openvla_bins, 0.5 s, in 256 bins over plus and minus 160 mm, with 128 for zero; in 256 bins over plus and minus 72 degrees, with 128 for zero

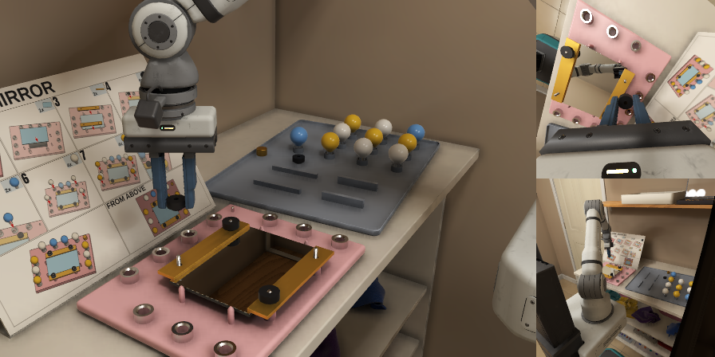R -122 26 752, 0 91 41, -100 0 0, 25. Base. Camera 475, 0 -91 -41

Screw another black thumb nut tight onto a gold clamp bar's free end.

128 168 137 128 128 128 0 128 128 128
